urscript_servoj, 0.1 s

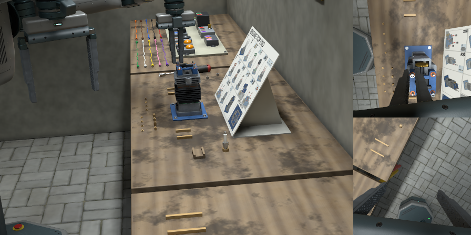R joints 117 35 -107 51 -72 103 -125, 732 -404 348, 0 0 -100, -64 -77 0, 128. L joints 94 56 -83 95 -87 100 -14, 617 395 194, 0 0 -100, 79 61 0, 14. Torso joints 652. Base. Camera 1492 -1371 734, -42 83 -36, 90 43 -6
servoj([2.0376, 0.6136, -1.8594, 0.8973, -1.2630, 1.7929, -2.1784]) # right
rq_move(0) # right
servoj([1.6485, 0.9806, -1.4484, 1.6521, -1.5127, 1.7503, -0.2381]) # left
rq_move(227) # left
set_torso([0.652])
set_base([0.000, 0.000, 0.0000])

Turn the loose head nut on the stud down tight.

servoj([1.6470, 0.9815, -1.4458, 1.6658, -1.5105, 1.7503, 0.4032]) # left
set_base([0.000, 0.000, 0.0004])
